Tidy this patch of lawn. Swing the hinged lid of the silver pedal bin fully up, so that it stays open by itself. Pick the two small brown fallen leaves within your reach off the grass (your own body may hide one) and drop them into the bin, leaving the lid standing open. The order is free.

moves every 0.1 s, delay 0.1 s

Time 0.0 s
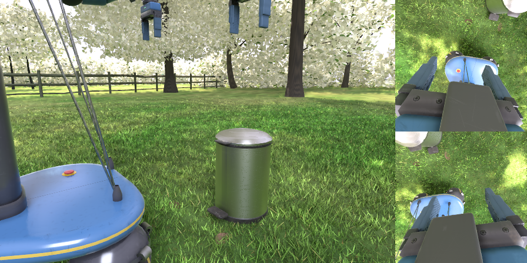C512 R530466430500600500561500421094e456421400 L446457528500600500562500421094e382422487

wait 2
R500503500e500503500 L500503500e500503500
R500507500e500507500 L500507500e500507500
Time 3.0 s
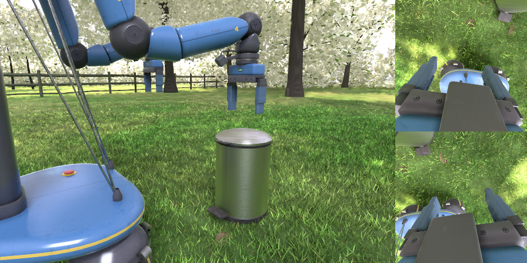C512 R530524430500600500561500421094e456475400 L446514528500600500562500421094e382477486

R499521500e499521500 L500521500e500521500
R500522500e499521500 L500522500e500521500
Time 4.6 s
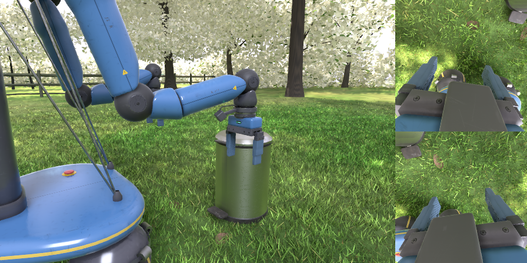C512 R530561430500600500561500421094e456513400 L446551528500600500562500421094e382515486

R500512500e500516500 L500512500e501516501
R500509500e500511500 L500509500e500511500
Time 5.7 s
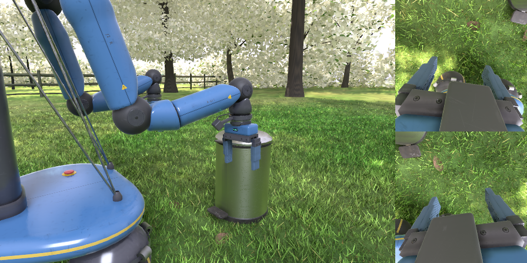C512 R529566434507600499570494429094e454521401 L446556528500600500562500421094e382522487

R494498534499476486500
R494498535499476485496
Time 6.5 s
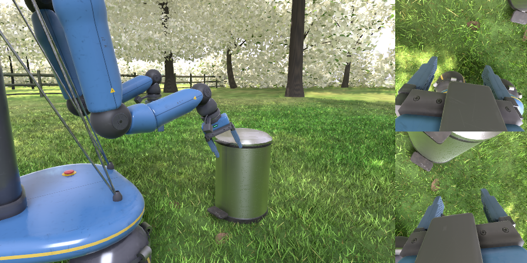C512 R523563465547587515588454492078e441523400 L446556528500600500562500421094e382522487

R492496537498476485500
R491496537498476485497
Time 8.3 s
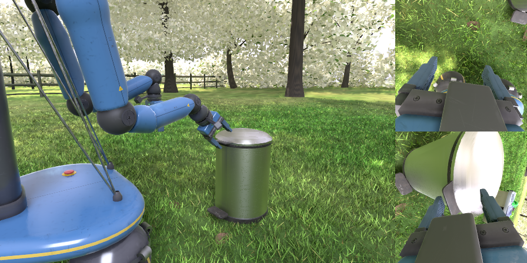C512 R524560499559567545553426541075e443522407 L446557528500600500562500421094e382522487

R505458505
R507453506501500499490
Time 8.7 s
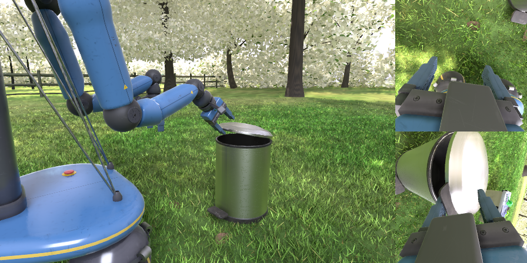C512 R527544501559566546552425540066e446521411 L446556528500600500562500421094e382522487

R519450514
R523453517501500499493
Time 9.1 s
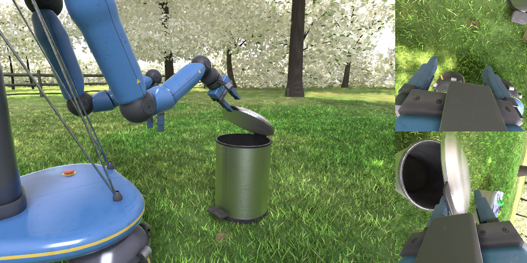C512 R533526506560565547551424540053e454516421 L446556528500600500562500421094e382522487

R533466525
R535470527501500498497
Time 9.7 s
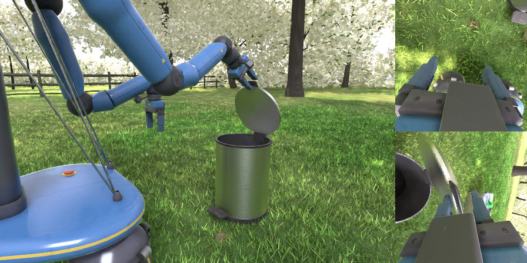C512 R557504525563561548549421538042e473498440 L446556528500600500562500421094e382522487

R528498521
R521500516501500499500
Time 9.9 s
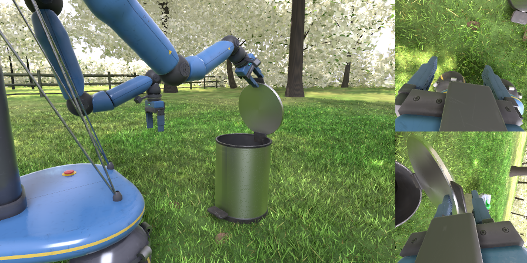C512 R565502531563560548548420537042e478490444 L446557528500600500562500421094e382522487

R516501513
R513502511
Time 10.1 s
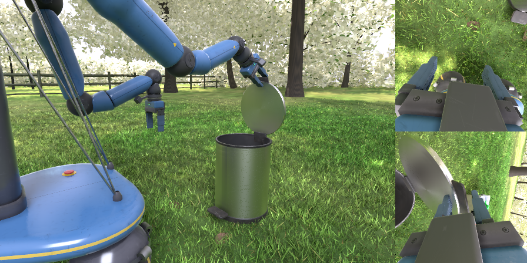C512 R570502534564560549547420536042e481484447 L446557528500600500562500421094e382522487

R512502509
R510502507
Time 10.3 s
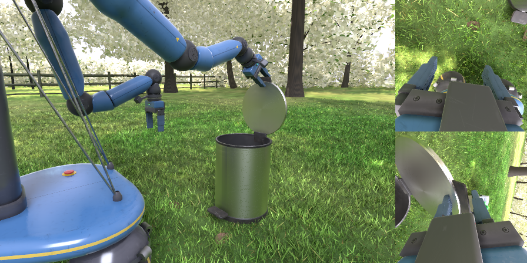C512 R573502537564559549547419536042e483480449 L446556528500600500562500421094e382522487

R505501504
hold
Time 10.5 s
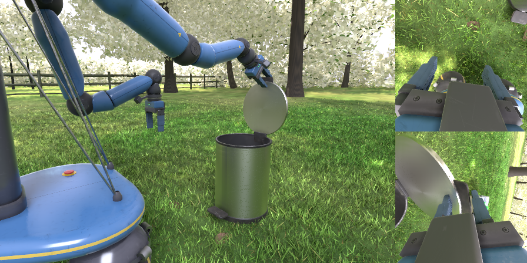C512 R576503539564559549547419536042e485476451 L446557528500600500562500421094e382522487

hold
hold
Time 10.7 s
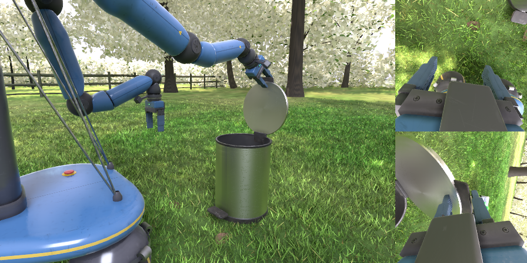C512 R576503539564559549547419536042e485475451 L446556528500600500562500421094e382522487

R492493494501500499506 L502504499500504500500
R482487486501501500513 L504508499500509500493
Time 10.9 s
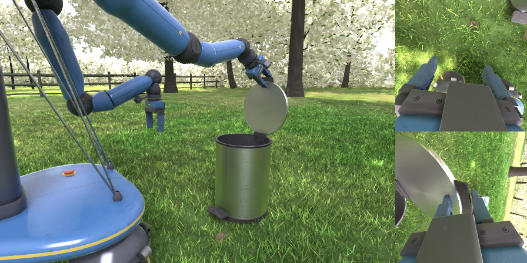C512 R576503539564559549547419536042e485475451 L446557528500600500562500421094e382522487

R472494474500504504500 L507513499500515500500
R467506466499508508516 L510518499500520500488
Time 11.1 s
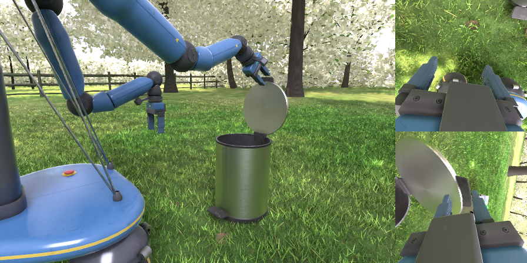C512 R571500535564559549548419535050e483482448 L447559528500600500554500416093e382522487

R468526461499512512500 L511521498500522500500
R471541460499515514500 L512522498500523499494
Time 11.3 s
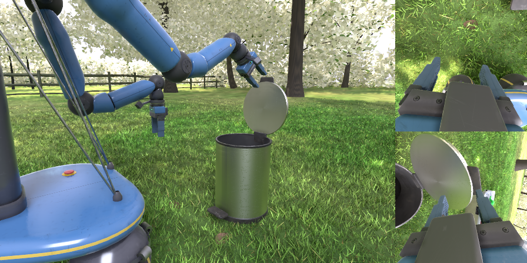C512 R563502527563564544556423531059e478490445 L449564528499600500540500408082e383522487

R473548460498516515500 L512522498500523499500
R474549460498516515504 L512522498500523500495
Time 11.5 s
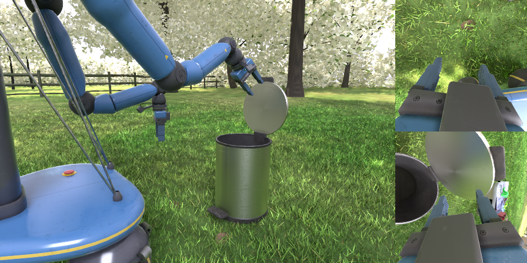C512 R557512518560571536567430525059e474496440 L452569527500600500523500403076e384522487

R474550461499516515500 L512522498501523500500
R475551461499516515503 L512521498501523499500
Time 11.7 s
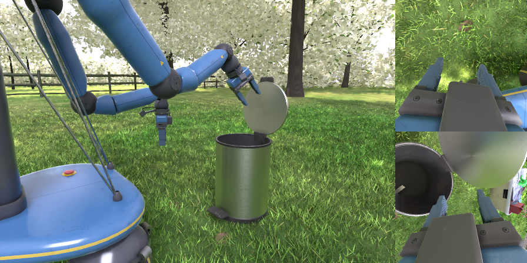C512 R552523509556578529577438517063e470502436 L455574527500600500505500400071e385521487

R475551461498516515500 L512521498500524499500
R475550462498516514500 L513522498500524500500
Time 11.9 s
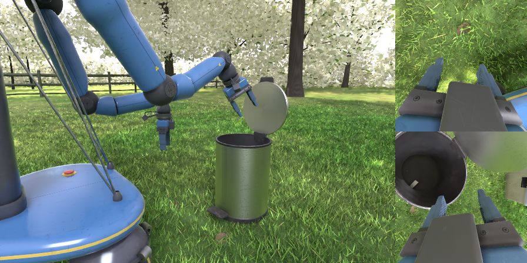C512 R546534501550584522585447507066e467506431 L457579526500600500487500401071e387521488

R475550463499516514500 L512522498500523500500
R475550464499516515500 L511521498500523500497
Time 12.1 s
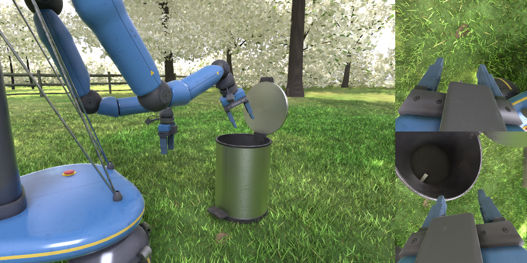C512 R540545493543589515590457497066e464510427 L460584526500600500469500405071e389520488

R476551464499516515500 L512521498500522499500
R477551465499516514500 L511520498500521499500
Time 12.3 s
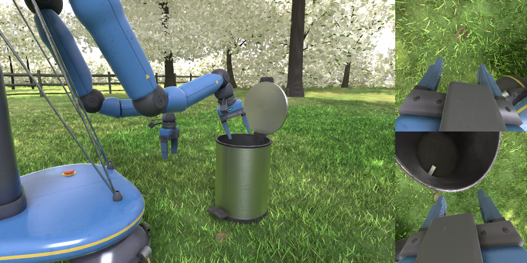C512 R535556485534593510593467486066e461513423 L463589525500600500453500412071e392519489

R477551466499516514500 L508515499500517500500
R477551467499516515500 L505510499500511500500
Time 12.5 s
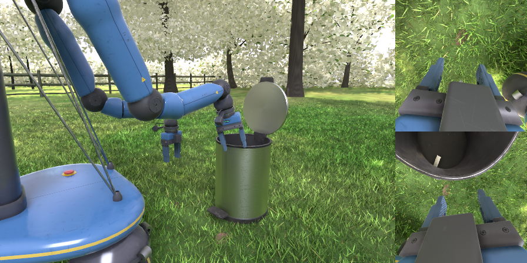C512 R530568477525597506594477474066e459515418 L465593525500600500440500420068e394518490

R478551468499515514500 L503504500500505499500
R479548470499515513500 L501501500
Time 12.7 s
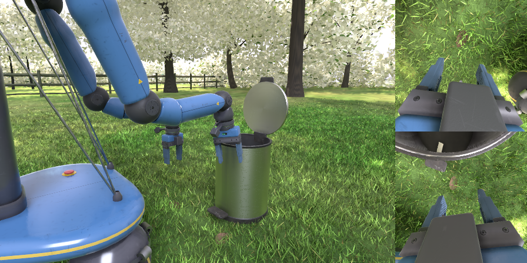C512 R525579470514599502592487463066e458517415 L466595525500600500435500424068e396518491

R483538476499512511500 L500500500500500500500
R488527483500508508500
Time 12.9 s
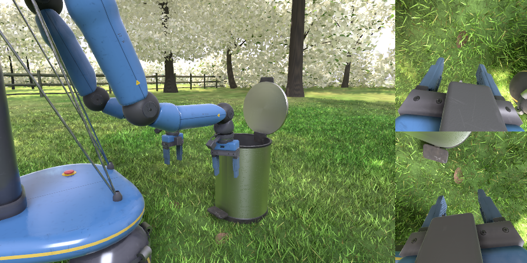C512 R520589463505600500588496453066e457518413 L466595525500600500434500425068e396518491

R494513491500504504500
R498503497 L500499500
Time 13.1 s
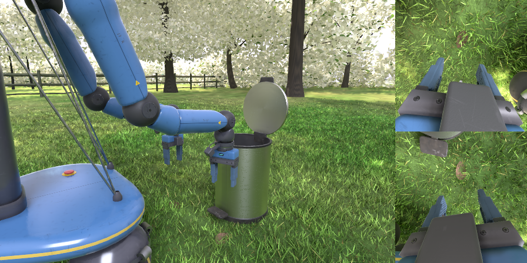C512 R519594461501600500586499450066e457518411 L466595525500600500434500425068e396518491

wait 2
R500500500
hold
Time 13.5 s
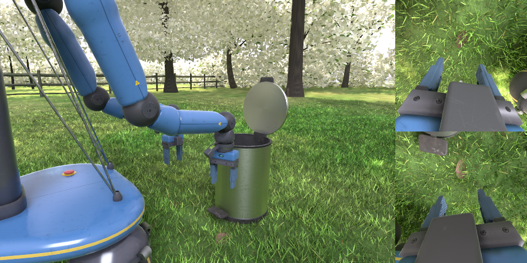C512 R518595460500600500586500449066e457518411 L466595525500600500434500425068e396518491

R500501500 L500501500
R500506500e500506500 L500506500e500506500
R500512500e499514500 L500512500e500514500
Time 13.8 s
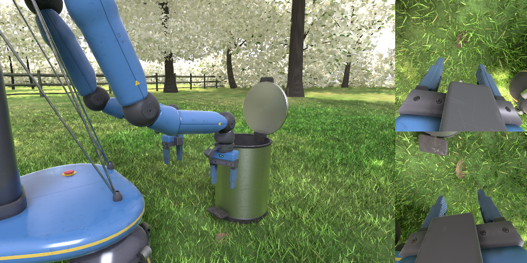C512 R518595460500600500586500449066e457518411 L466595525500600500434500425068e396518491

R500518500e499520500 L500518500e499520499
R500522500e500521500 L500523500e500521500
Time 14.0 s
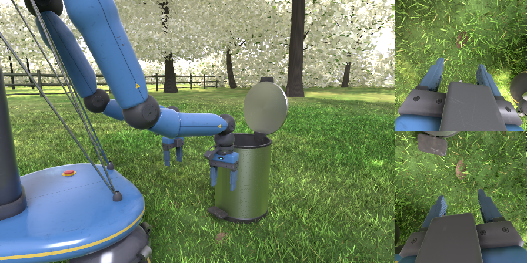C512 R518598460500600500586500449066e457521411 L466598525500600500434500425068e396520491

R500527500e501520501 L500527500e502520500
R500525500e501520501 L500524500e501520500
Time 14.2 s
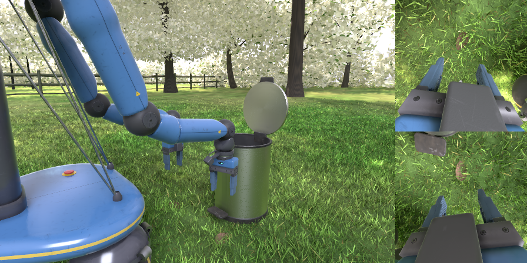C512 R518603460500600500586500449066e458526411 L466603525500600500434500425068e396525491

R500520500e500521500 L500520500e500521500
R500519500e499521500 L500519500e500521500
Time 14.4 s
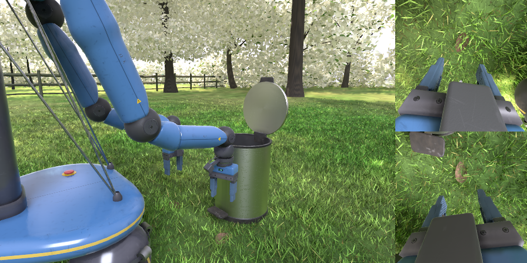C512 R518609460500600500586500449066e458530412 L466609525500600500434500425068e397529491

R500520500e499521500 L500520500e500521500
R500520500e500521500 L500520500e500521500
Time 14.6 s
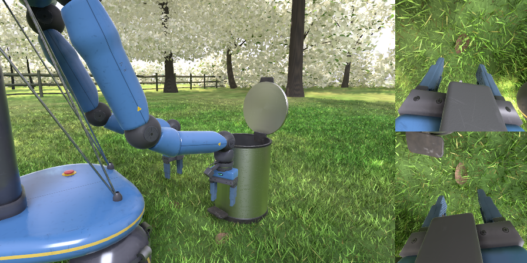C512 R518613460500600500586500449066e458535412 L466613525500600500434500425068e397534491

R500521500e500521500 L500521500e500521500
R500520500e500521500 L500520500e500521500
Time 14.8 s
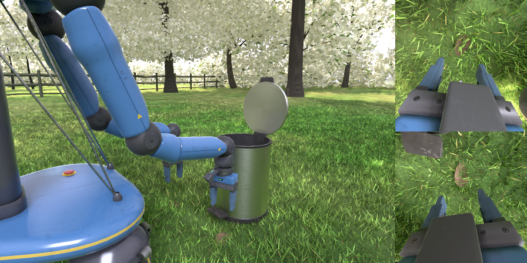C512 R518617460500600500586500449066e458539412 L466617525500600500434500425068e397539491

R500519500e499521500 L500519500e500521500
R500520500e499521500 L500520500e500521500
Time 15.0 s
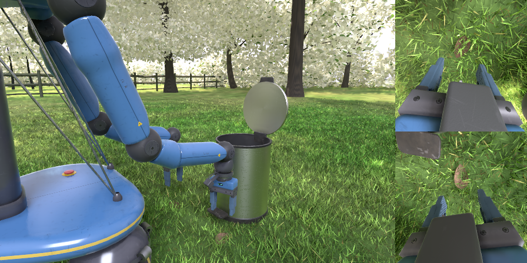C512 R518622460500600500586500449066e458544412 L466622525500600500434500425068e397543491

R500521500e500521500 L500521500e500521500
R500519500e499521500 L500519500e499521499
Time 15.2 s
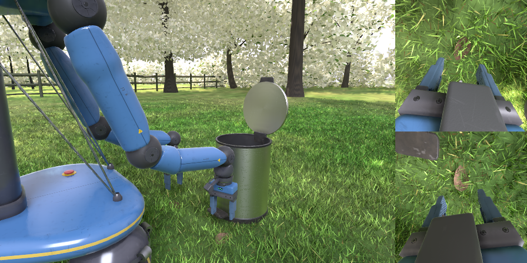C512 R518627460500600500586500449066e458549412 L466627525500600500434500425068e397548491

R500513500e498521499 L500513500e498521499
R500507500e498514499 L500507500e499514499
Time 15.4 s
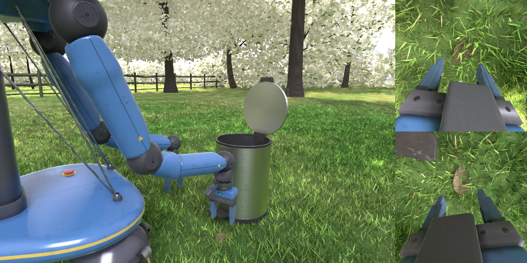C512 R518631460500600500586500449066e458553412 L466631525500600500434500425068e396553491

hold
hold
